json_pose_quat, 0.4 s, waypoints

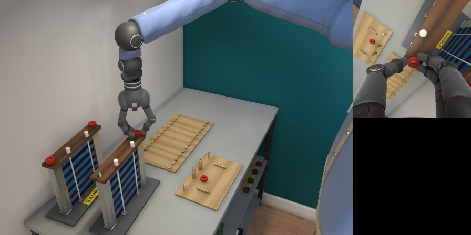R 806 -134 274, -1 0 -100, 85 53 -1, 20, tips 0 -21 177, 15 21 178, -15 22 178. Base. Camera 218 637 907, 41 -75 -52, -88 -47 -2
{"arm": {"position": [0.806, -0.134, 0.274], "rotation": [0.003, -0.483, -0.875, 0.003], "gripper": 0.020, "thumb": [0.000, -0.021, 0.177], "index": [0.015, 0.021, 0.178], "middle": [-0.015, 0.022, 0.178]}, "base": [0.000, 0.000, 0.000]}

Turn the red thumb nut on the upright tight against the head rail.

{"arm": {"position": [0.805, -0.131, 0.274], "rotation": [0.002, -0.708, -0.706, 0.000], "gripper": 0.005, "thumb": [0.000, -0.014, 0.174], "index": [0.015, 0.017, 0.176], "middle": [-0.015, 0.017, 0.176]}}
